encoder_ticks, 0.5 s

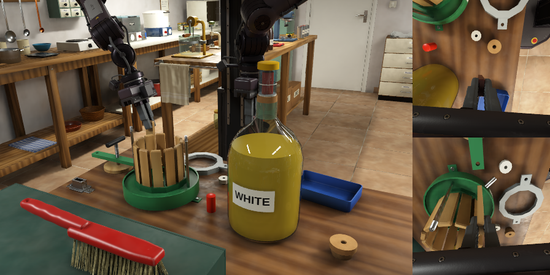R joints 48 39 -85 90 -52 -17 37, 406 -75 173, 0 34 -94, -100 0 0, 9. L joints 66 55 -108 112 -58 -28 47, 335 218 203, 2 0 -100, -100 8 -2, 9. Torso joints 946. Base. Camera 1215 558 511, -82 -45 -36, -47 88 -3
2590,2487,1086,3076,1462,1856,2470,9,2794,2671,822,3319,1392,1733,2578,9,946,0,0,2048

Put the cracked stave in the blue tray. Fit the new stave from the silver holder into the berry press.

2574,2365,1084,3048,1452,1781,2532,0,2816,2869,796,3364,1342,1644,2430,0,946,0,0,2048
